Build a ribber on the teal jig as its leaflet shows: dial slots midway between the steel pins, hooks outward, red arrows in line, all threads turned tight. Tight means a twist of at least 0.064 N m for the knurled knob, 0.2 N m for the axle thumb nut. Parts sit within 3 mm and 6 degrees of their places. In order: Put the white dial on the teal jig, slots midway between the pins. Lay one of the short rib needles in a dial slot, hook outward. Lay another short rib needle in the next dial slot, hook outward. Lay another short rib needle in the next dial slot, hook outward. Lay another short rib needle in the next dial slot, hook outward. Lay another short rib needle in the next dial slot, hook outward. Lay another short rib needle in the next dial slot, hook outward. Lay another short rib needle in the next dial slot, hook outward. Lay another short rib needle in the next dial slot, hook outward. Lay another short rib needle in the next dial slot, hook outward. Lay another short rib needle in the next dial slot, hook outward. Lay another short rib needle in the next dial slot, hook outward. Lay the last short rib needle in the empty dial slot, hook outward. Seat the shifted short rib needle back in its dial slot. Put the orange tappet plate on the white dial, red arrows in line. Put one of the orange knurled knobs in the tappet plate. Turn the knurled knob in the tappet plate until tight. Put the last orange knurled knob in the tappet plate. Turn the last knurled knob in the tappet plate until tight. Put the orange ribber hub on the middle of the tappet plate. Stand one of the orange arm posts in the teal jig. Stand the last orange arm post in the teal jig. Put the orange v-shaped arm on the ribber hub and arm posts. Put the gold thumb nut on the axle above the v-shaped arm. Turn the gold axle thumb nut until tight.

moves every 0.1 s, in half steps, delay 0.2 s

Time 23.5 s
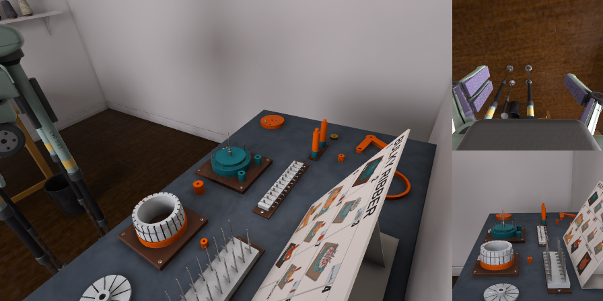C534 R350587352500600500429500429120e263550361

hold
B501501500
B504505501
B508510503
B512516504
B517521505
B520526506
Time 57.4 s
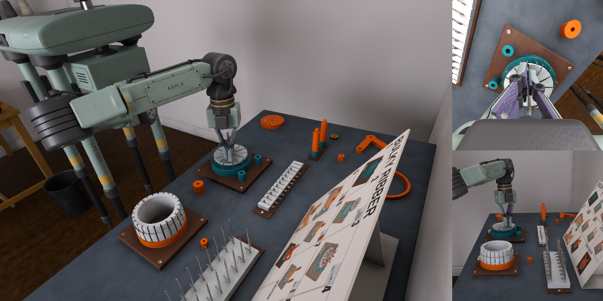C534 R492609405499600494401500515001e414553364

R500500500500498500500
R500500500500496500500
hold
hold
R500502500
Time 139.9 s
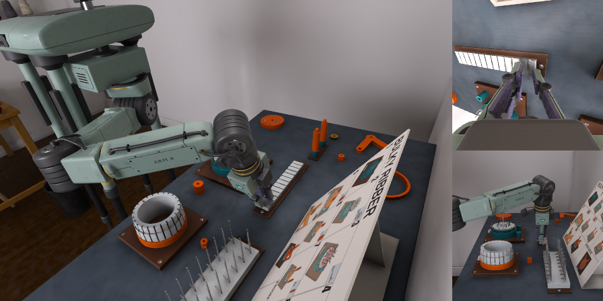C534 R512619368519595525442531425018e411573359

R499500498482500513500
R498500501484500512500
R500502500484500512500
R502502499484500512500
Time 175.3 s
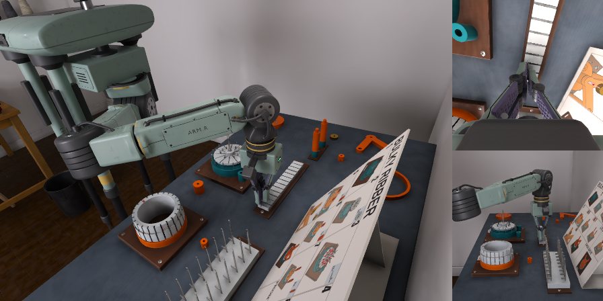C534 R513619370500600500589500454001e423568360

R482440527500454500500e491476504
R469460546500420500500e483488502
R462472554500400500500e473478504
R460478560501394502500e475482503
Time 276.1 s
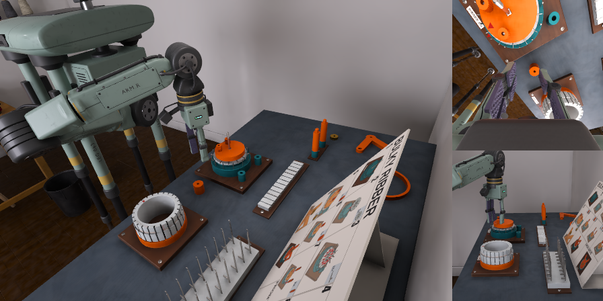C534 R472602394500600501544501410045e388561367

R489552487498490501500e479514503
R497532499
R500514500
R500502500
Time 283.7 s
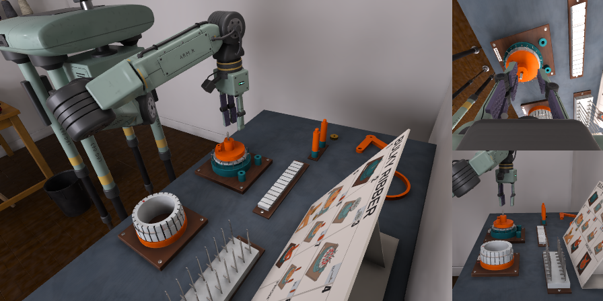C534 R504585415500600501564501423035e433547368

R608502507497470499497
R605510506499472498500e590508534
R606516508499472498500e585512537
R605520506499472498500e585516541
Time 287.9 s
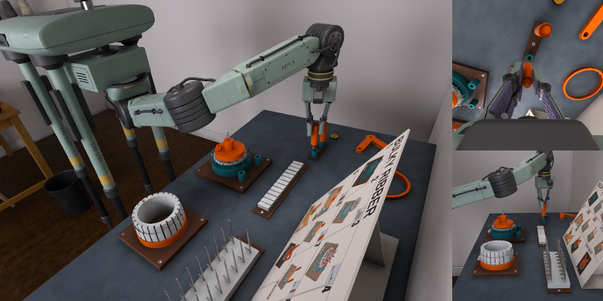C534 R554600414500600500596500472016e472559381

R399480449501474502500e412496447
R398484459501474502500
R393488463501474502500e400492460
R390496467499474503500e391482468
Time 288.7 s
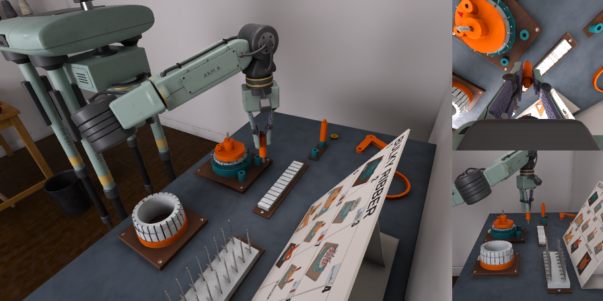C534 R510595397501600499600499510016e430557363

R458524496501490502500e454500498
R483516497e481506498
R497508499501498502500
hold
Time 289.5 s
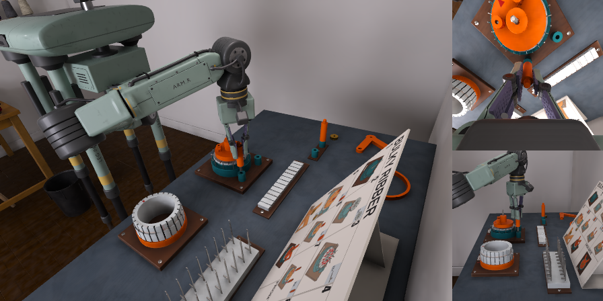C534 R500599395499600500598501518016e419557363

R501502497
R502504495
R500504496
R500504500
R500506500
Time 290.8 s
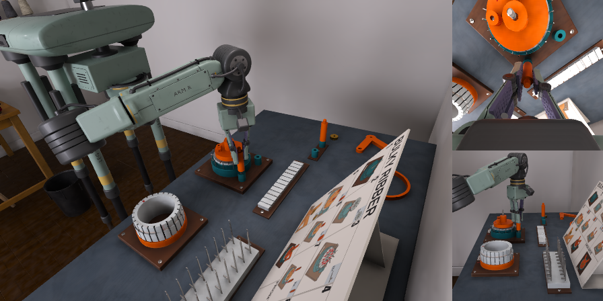C534 R501603395499600500598501518016e419560362

R500510500
R500510500
hold
R500504500
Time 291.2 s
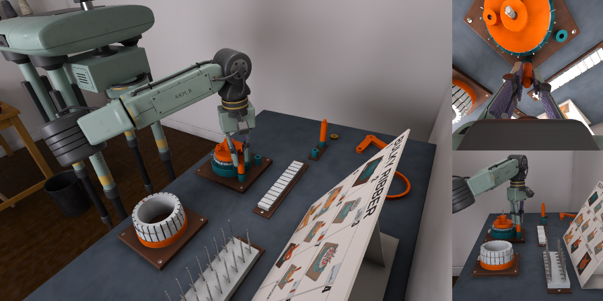C534 R501605395499600500598501518016e419561361

hold
hold
R500500500500500500513
hold
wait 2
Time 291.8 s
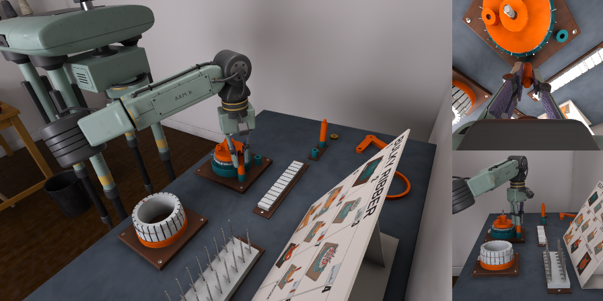C534 R501606395499600500598501518018e418561361

hold
hold
R500486500e497486504
R500460500e499474507
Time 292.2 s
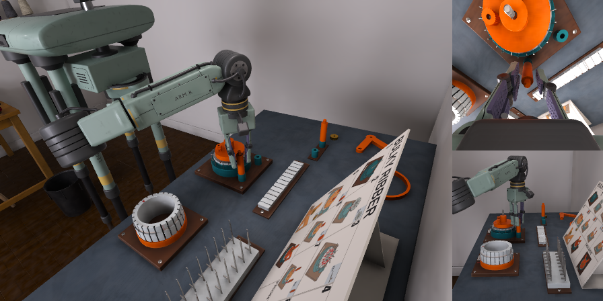C534 R500606395499600500598501518030e418561361

R510440506500496500500e514466511
R527432514500490500503
R551442526500482500500
R573464540500478500500
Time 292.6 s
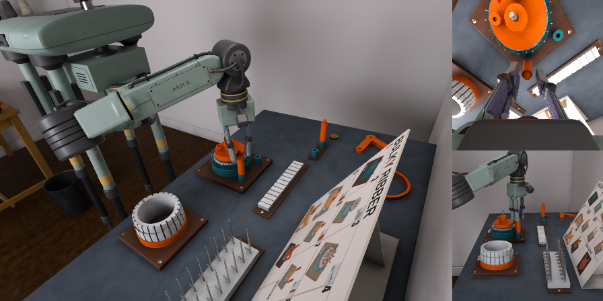C534 R501599395500600500598500519030e419557363

R591482549500474500500e601482524
R596490551500472500500e604484531
R594494552500472500500e602492535
R594498552499474498500e600498540
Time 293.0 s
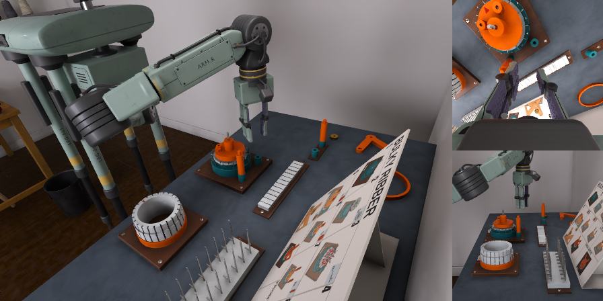C534 R518589404499600500593501536033e442551368

R596502551499474498500e595502545
R595504549499472498500e593506550
R596504551499472498500e592508555
R596506551499472498500e588510562
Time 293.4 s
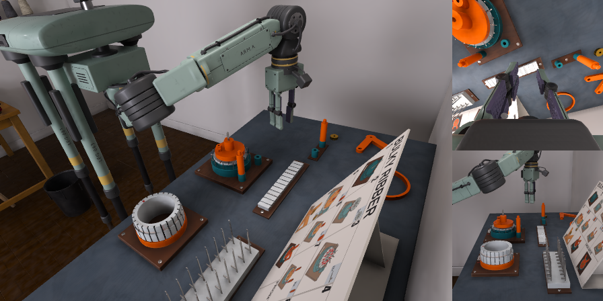C534 R535589413499600500586501551033e458551375

R595510549499474498500e582512567
R596514551501472497500e581514574
R582518545501476497500e564514567
R560526531499482498500
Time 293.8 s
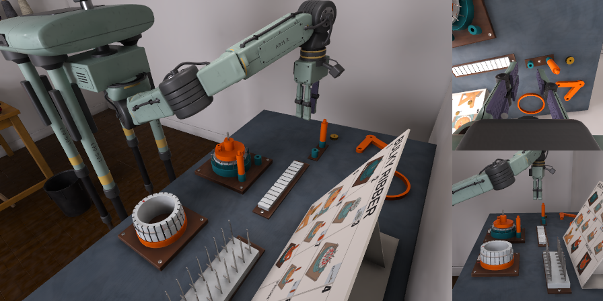C534 R558590425498600500572501569033e481554392

R534524515498490496500
R516516506
hold
hold
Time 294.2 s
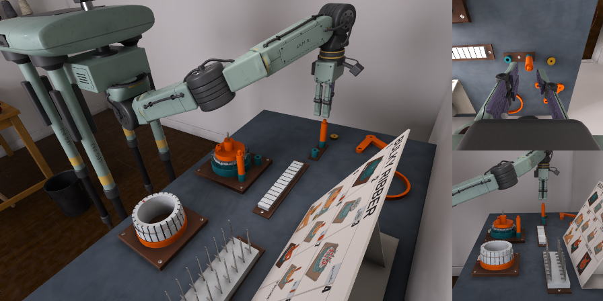C534 R568594431499600500564501577033e488556400

R499502498500500500500
hold
hold
R498516501
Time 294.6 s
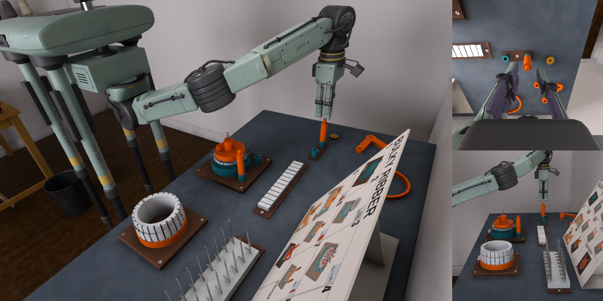C534 R569595431500600500564501577033e488557399

R497534499
R497546499
R500544500
R500542500e500512491
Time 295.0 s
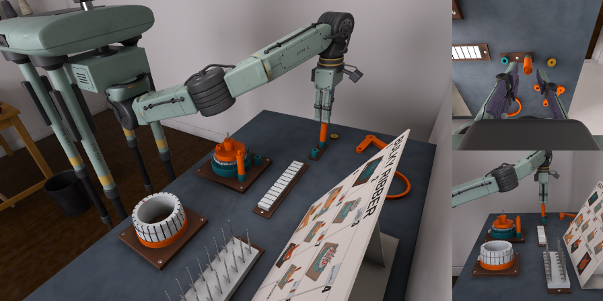C534 R568601431500600499564501577033e487560397

R500538500
R500526500
R500512500
hold
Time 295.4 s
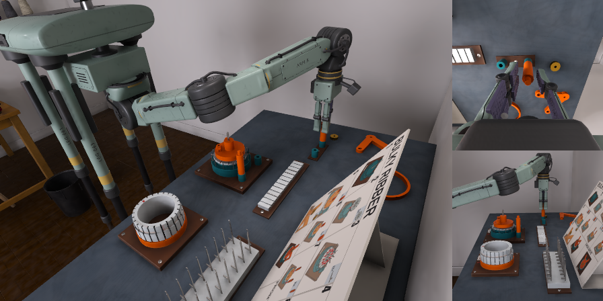C534 R568608431500600500564501577033e487563395

R500500500
hold
hold
R500500500500500500475
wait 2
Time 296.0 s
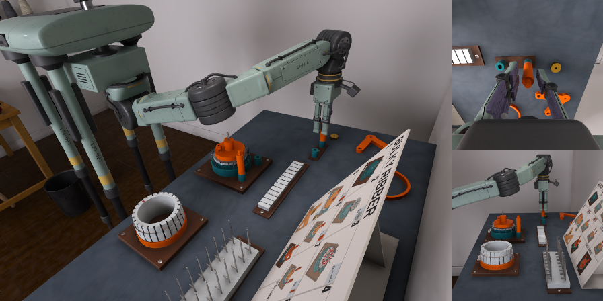C534 R568609431500600500564501577033e487563395

hold
hold
hold
hold
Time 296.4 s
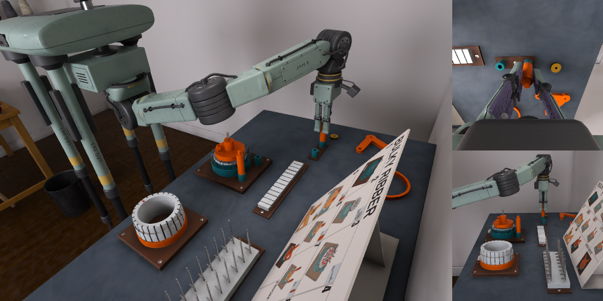C534 R568609431500600500564501577017e487563395

hold
R500498500
R500496500
R500480500
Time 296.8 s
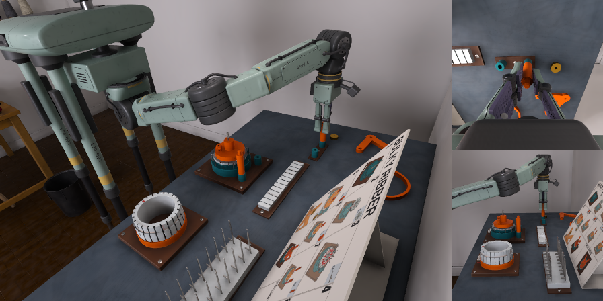C534 R568609431500600500564501577017e487563395

R497458499
R476450492500494500500
R441460480500484500500
R414474469500476500500e434482434
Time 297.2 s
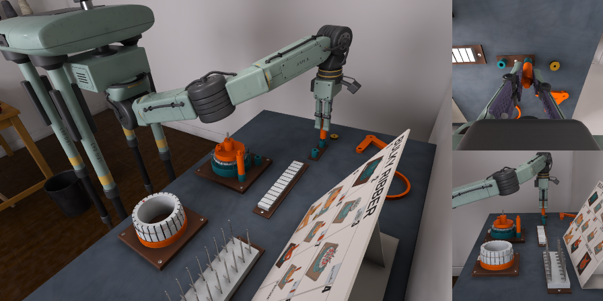C534 R568603431500600500563500577017e486560395

R403482465501474502500e426486431
R401486466501474502500e425492437
R399490467499472503500
R399492467500472504500
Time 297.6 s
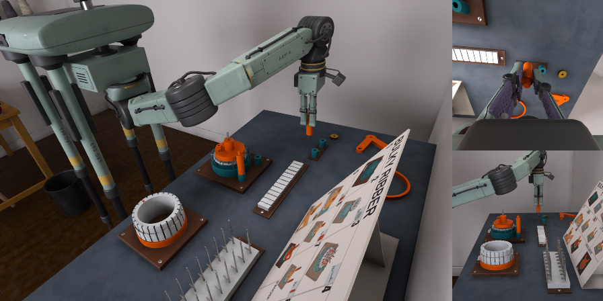C534 R550598425501600499550500587017e471557381

R401492466502474504500e422510449
R400496464501474502500e407492454
R400498464501474502500e399480462
R415506472502476504500e417492471
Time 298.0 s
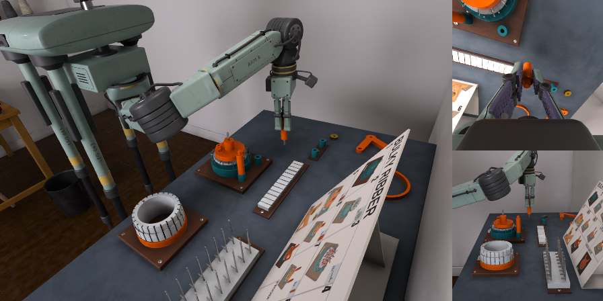C534 R530596418501600499532500595017e453558370

R438516479502482504500
R465520488499490503500
R487512495
R496506500
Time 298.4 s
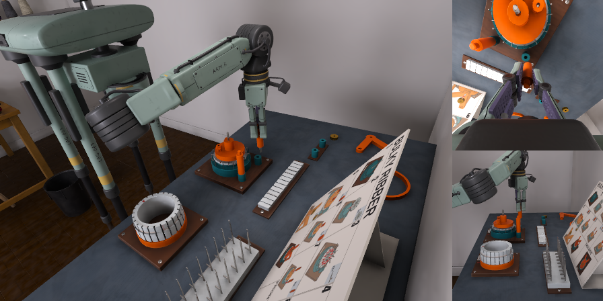C534 R514598412500600500518500598017e440558365

hold
hold
hold
R503500501
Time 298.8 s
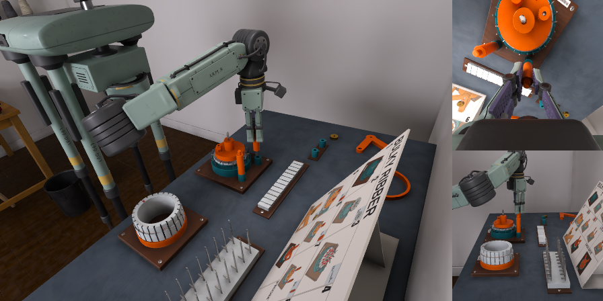C534 R513599412500600499517501599017e439559365

R504502500
R504504500
hold
R500504500
R498508501
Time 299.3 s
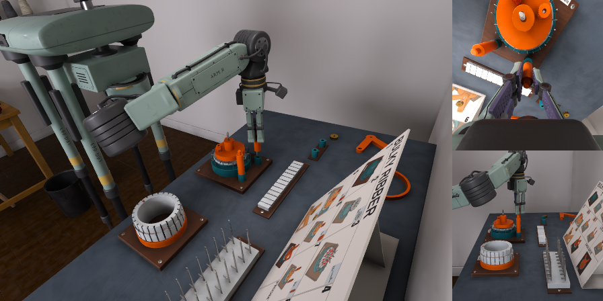C534 R514600412500600499517501599017e440559365

R498510501
R500510500
R500508500
R500508500
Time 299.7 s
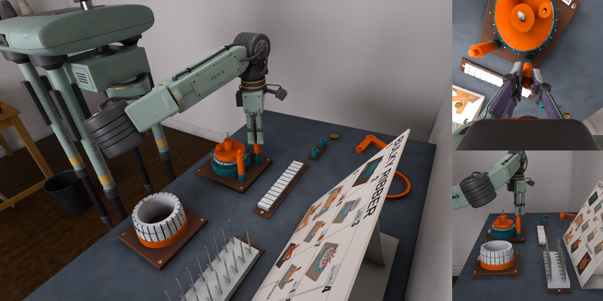C534 R514601412500600499517501599017e440560365

R500510500
R500510500
R500510500
R500508500
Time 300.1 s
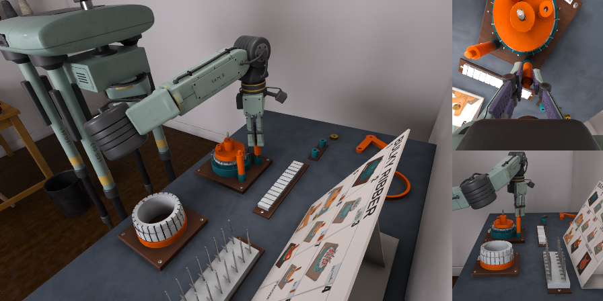C534 R514603412500600499517501599017e440561364

R500508500
R500510500
R500508500
hold
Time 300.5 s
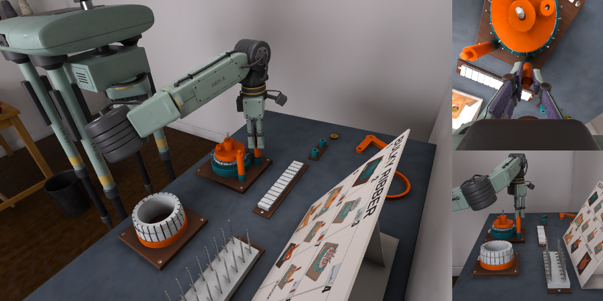C534 R514605412500600499517501599017e440562364

hold
R500500500500500500513
hold
hold
hold
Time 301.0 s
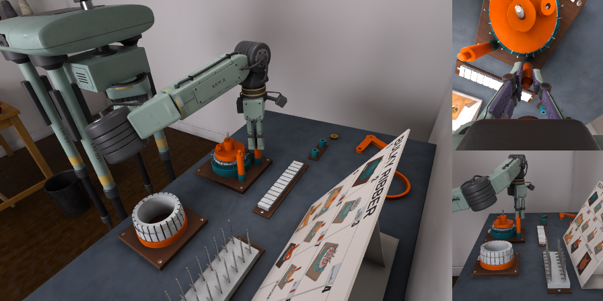C534 R514606412500600499517501599018e440563364

hold
hold
R500496500
R500476500e497484504
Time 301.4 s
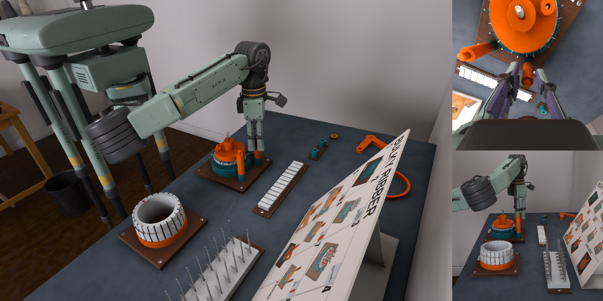C534 R514606412500600499517501599030e440563364

R500452500e500472509
R500430500e502462513
R501422502e504462513
R501426502e504464513
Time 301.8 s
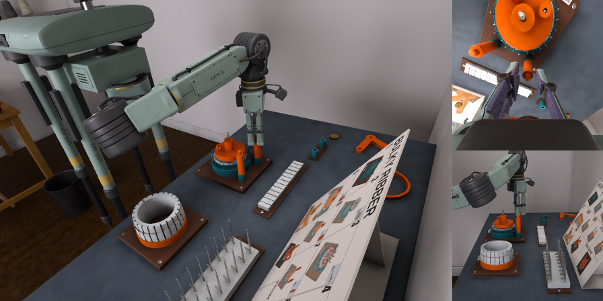C534 R514597412500600499517501599030e440558365

R500442500e503474512
R500468500e501484506
R500488500
R500500500
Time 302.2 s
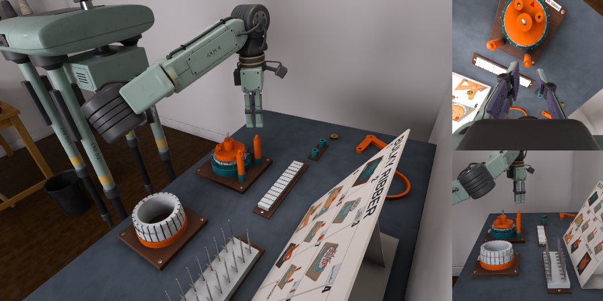C534 R514585412500600499517501599030e441553367

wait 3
B500501500
B501505500
B502511500
B503518500
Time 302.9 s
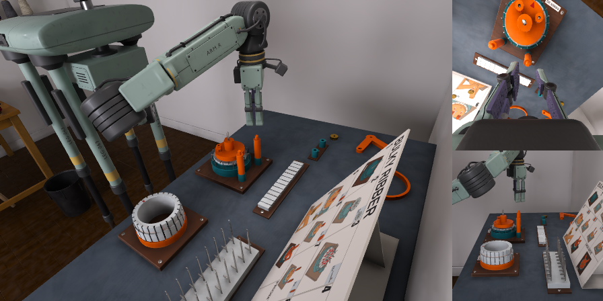C534 R514585412500600499517501599030e441552368

B504523500
B505528500
B505532500
B506537500
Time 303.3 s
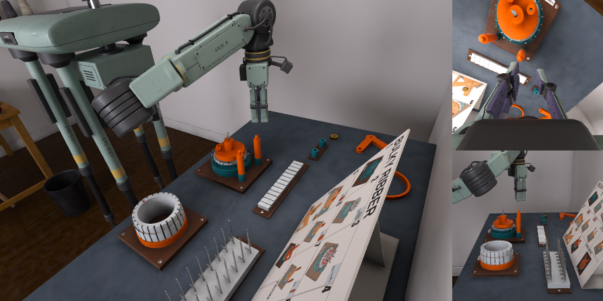C534 R520585418500600499517501599030e448552374

B507540500
B507541500
B507543499
B507543499
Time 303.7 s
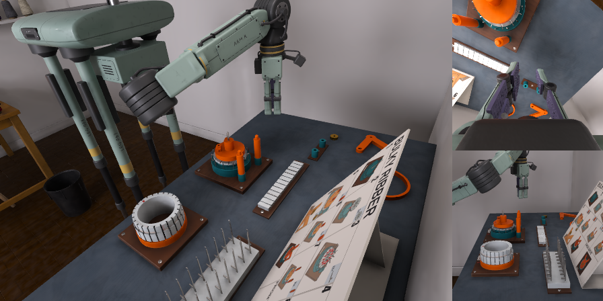C534 R531585429500600499517501599030e460552386

B508543500
B507541500
B507540500
B506536500
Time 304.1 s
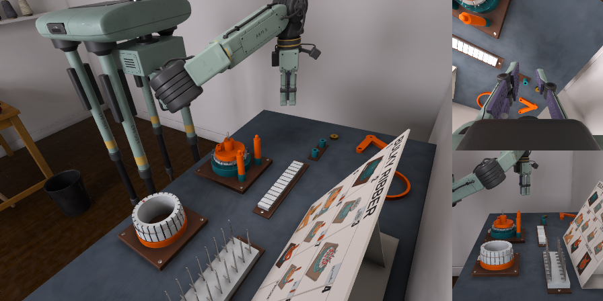C534 R544585441500600499517501599030e473552398

B506533500
B505529500
B504523500
B503518500
